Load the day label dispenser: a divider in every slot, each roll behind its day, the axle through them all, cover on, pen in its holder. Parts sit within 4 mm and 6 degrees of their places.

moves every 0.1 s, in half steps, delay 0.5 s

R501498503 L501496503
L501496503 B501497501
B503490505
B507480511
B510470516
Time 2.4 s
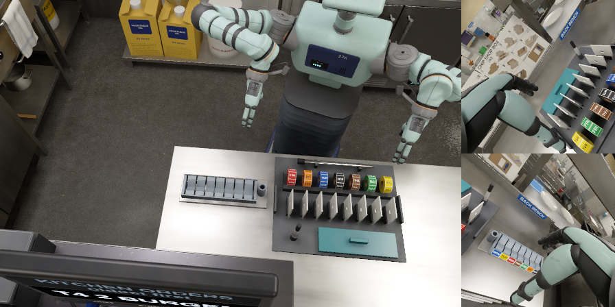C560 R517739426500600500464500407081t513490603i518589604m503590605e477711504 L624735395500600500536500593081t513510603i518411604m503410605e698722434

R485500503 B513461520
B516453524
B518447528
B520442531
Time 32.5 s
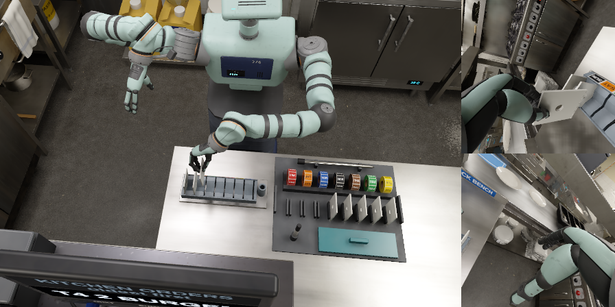C560 R434719424500600500455500410081t513490603i518589604m503590605e392706487 L477762389497593463600500493000t512466605i520454605m505454605e570734421

L504546502499498502500
L503536504
L503528504500500500500
L503518504
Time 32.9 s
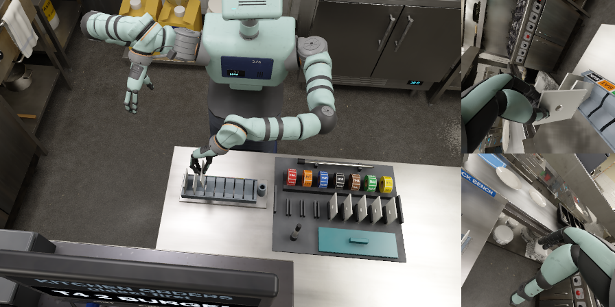C560 R434719424500600500455500410081t513490603i518589604m503590605e392706488 L477765388496593463600501493000t512466605i520454605m505454605e571738420

L504510502
hold
hold
hold
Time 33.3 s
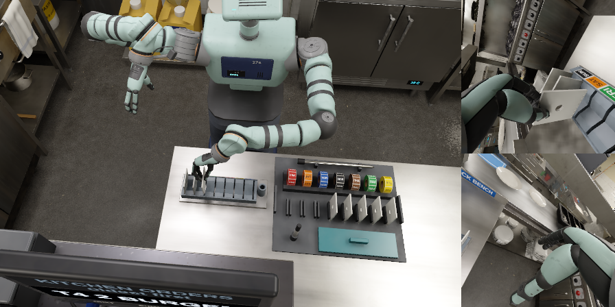C560 R434719424500600500455500410081t513490603i518589604m503590605e392707487 L477778388495593462600503494000t512466605i520454605m505454605e573744420

L502502508493500501500
L502510513484500501500
L504514518478500502500
L503516520478500504500
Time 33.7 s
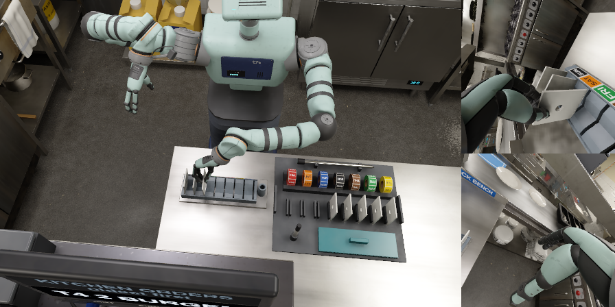C560 R434719424500600500455500410081t513490603i518589604m503590605e392707487 L477781388495593463600503493000t512466605i520454605m505454605e573746420

L504516514486500501500
L503514506t501490497i499505499m500505498
L501508503t500497499i500502499m500502499
Lt500501500i500499500m500499500
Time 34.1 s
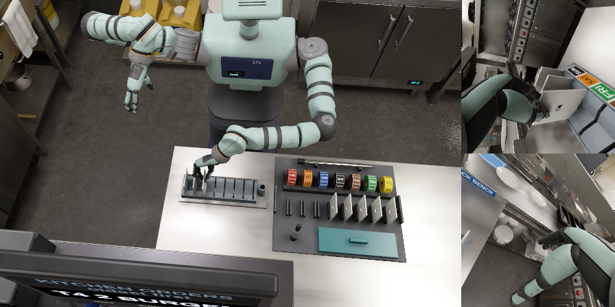C560 R434719424500600500455500410081t513490603i518589604m503590605e392707487 L477783389495589455600502493000t512466605i520454605m505454605e574747420

Lt500501500
Lt500501500i500498500m500498500
Lt500502500i500497500m500497500
Lt500506500i500495500m500495500
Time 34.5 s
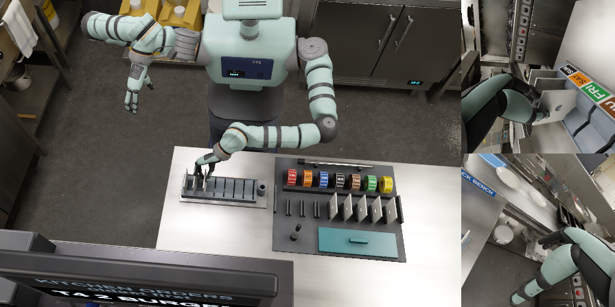C560 R434719424500600500455500410081t513490603i518589604m503590605e392707487 L478786391494585448600503493000t512466605i520454606m506454605e576750420

Lt500505500i500497500m500497500
hold
hold
L503492504
L504468502
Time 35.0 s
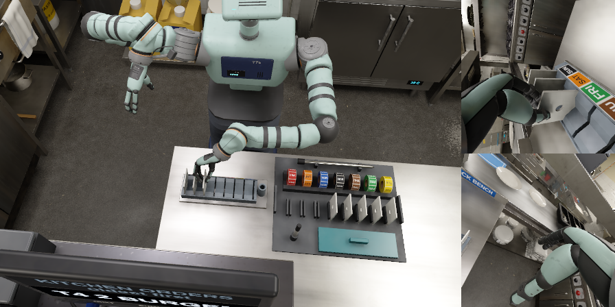C560 R434719424500600500455500410081t513490603i518589604m503590605e392707487 L477787391494585448600503493004t512468605i520452606m506452605e576750420

L509444500t501501500i500499500m500499500
L533452497t501502500i500497500m500498500
L561470492m500498500
L587486485
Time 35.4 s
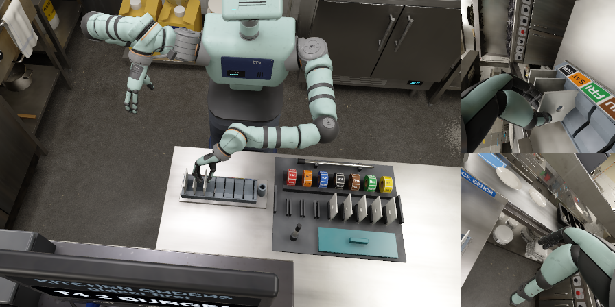C560 R434719424500600500455500410081t513490603i518589604m503590605e392707487 L477787391494585448600503493012t512473605i520449606m506448605e576750420

L602496482
L607500482
L607500482499500497500
L607500482
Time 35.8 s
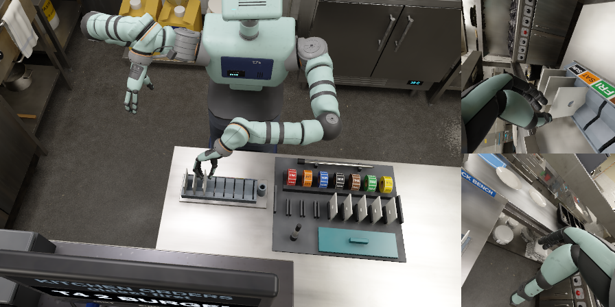C560 R434719424500600500455500410081t513490603i518589604m503590605e392707487 L480778391494585448600503493014t513474605i520448606m506447605e578745420

L607500482
L608502480
L608502480501500498500
L605500481
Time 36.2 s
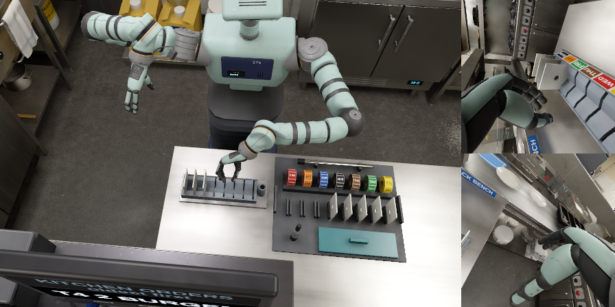C560 R434719424500600500455500410081t513490603i518589604m503590605e392707487 L501777387494585448600503493017t513475605i520446606m506446605e597745424

L605500481501500498500
L605500481
L605500481
L605500481
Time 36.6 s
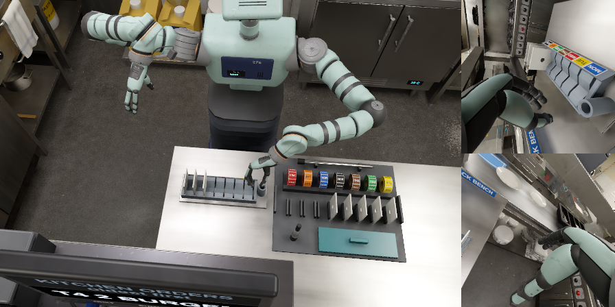C560 R434719424500600500455500410081t513490603i518589604m503590605e392707488 L525778383494585447600502493017t513475605i520446606m506446605e616745434

L605500481
L605500481499500497500
L602500482e519494528
L587500485e511494517
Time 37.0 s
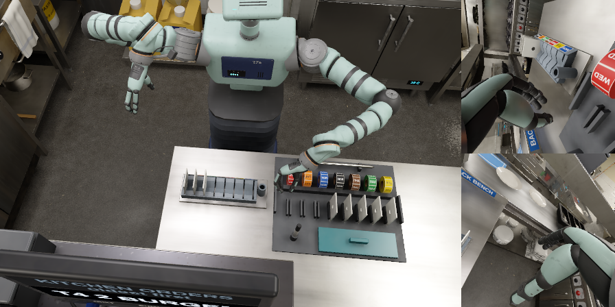C560 R434719424500600500455500410081t513490603i518589604m503590605e392707487 L548778379495585448600501492017t513475605i520446606m506446605e629744445

L566500490501500498500
L539498496
hold
hold
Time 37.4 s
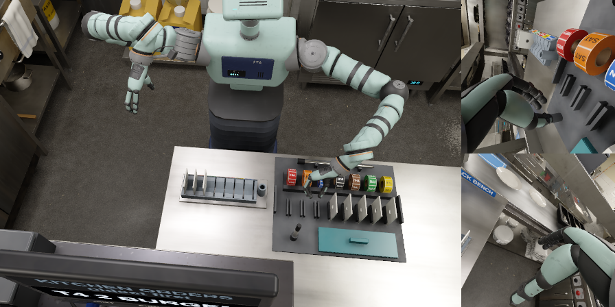C560 R434719424500600500455500410081t513490603i518589604m503590605e392707487 L572779374495585448600501492017t513475605i520446606m506446605e636744454

hold
hold
hold
L499498502
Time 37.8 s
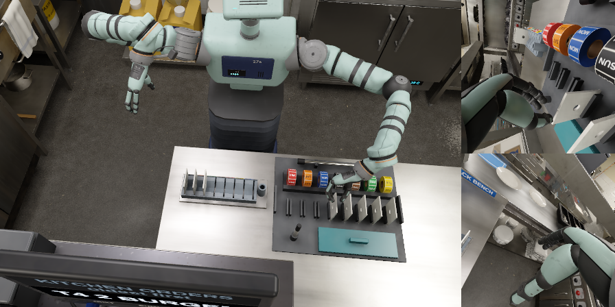C560 R434719424500600500455500410081t513490603i518589604m503590605e392706488 L587779372495585448600501492017t513475605i520446606m506446605e638744458

hold
hold
L498496504
hold
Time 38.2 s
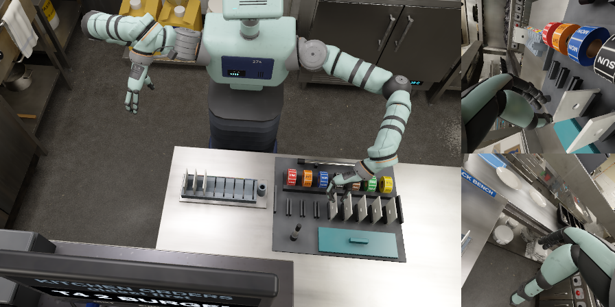C560 R434719424500600500455500410081t513490603i518589604m503590605e392706488 L587779372496585448600500492017t513475605i520446606m506446605e638744458

L499500502
L502516501
L504532502t500495500i500504500m500503500
L503536504t500493500i500506500m500506500
L501532503t500493500i500507500
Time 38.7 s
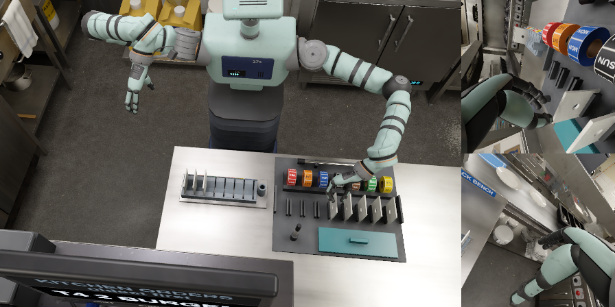C560 R434719424500600500455500410081t513490603i518589604m503590605e392706488 L586779372496585448600500492017t513475605i520446606m506446605e638744458

L499518502t500493499i500507499m500506499
Lt500493499i500507499m500506499
Lt500498500i500504500m500505500
Lt500496498i499502499m500500499
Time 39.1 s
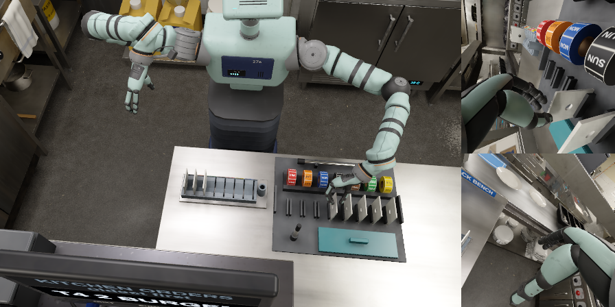C560 R434719424500600500455500410081t513490603i518589604m503590605e392706488 L587784372496585448600500492013t513473605i520448606m506448606e638745458

L501494503t501491496i498503498m499501498
L501472503t501486494i498505497m499503497
L499446502m499505497
L499422502t501488496i498507498m500505498
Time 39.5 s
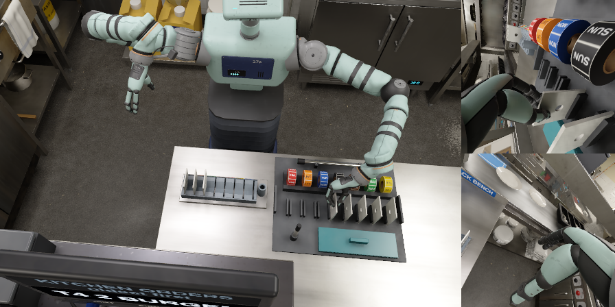C560 R434719424500600500455500410081t513490603i518589604m503590605e392706488 L587788372496585448600500492001t513468605i521454606m506454605e638748458

L498404504
L491404504e490460488
L477416506i499507497
L447444510503500499500
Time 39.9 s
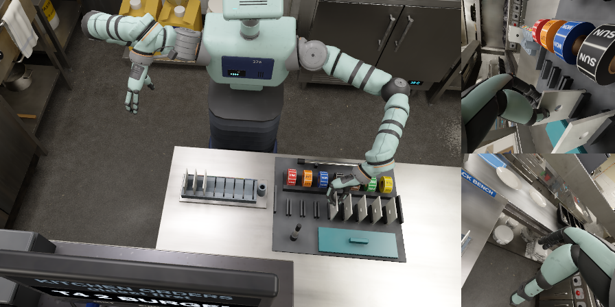C560 R434719424500600500455500410081t513490603i518589604m503590605e392706488 L587784372496585448600500492000t513466604i520454605m505454605e638747458

L419474516504500500500
L402490518504500500500
L397496520504500500500
L395498519504500500500
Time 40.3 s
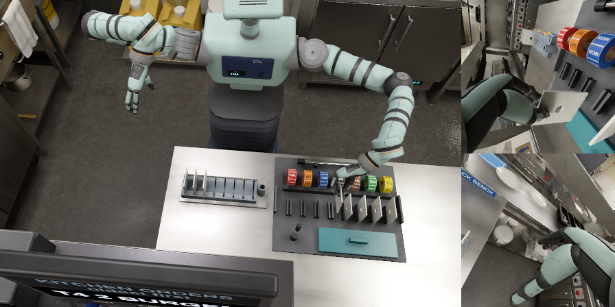C560 R434719424500600500455500410081t513490603i518589604m503590605e392706488 L586768372496585448600500492000t512466604i519454606m506453605e638739457

L395498519504500500500
L397498520504500500500e451492451
L396498522504500500500e449490455
L396498522504500502500e441492453
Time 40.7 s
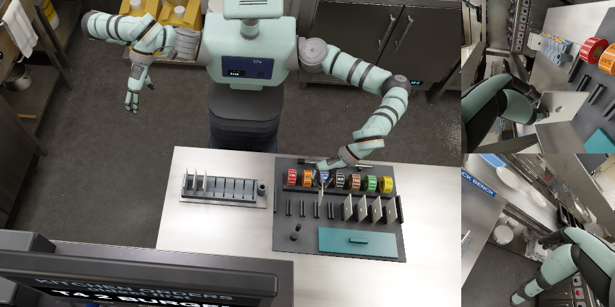C560 R434719424500600500455500410081t513490603i518589604m503590605e392706488 L568760375497587451600500493000t512466604i520455605m506453605e633736451

L397496520504500502500
L397498520504500500500
L397498520504500500500
L397500520504500500500
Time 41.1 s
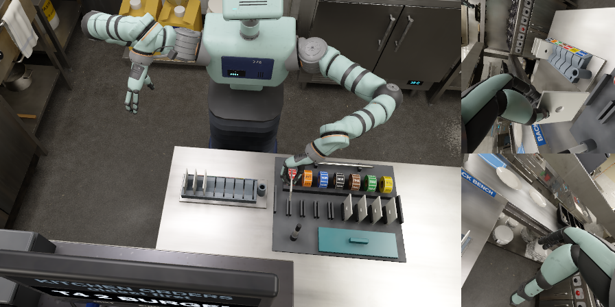C560 R434719424500600500455500410081t513490603i518589604m503590605e392707487 L547761378497589454600499493000t512466604i520455605m506453605e624735441

L397498520504500502500
L398498521504500502500
L401498520504500500500
L415498516504502500500
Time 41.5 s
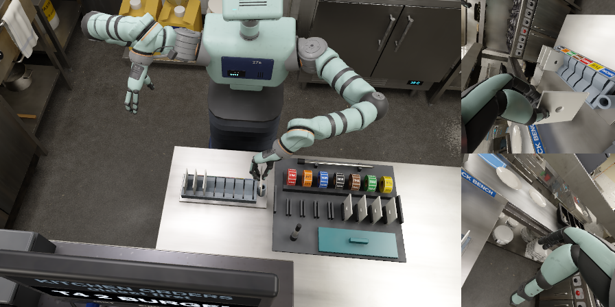C560 R434719424500600500455500410081t513490603i518589604m503590605e392707487 L524761382498590457600499493000t512466604i520455605m506453605e610733431

L434498513
L466498509501500503500
Lt502489496m499506497
L504496502
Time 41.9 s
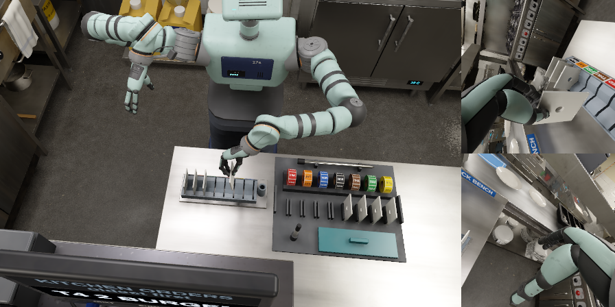C560 R434719424500600500455500410081t513490603i518589604m503590605e392707487 L498762386498592461600499493000t512466604i520455605m506453605e592731424

hold
hold
hold
L504496502
